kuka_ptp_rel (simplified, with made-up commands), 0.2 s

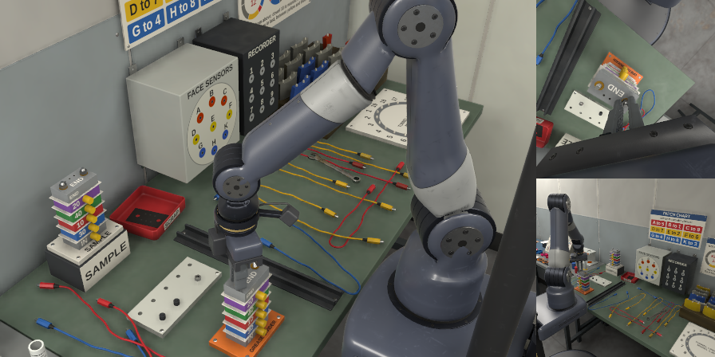R joints -34 23 109 0 47 -18, 347 192 166, 1 0 -100, -79 61 0, 12. Torso joints 516. Base. Camera -93 826 943, 42 -69 -59, -85 -52 1

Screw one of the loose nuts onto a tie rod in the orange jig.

PTP_REL {A1 -0.10, A2 0.22, A3 -0.17, A4 -0.06, A5 0.04, A6 7.55}
GRIP(0.0)
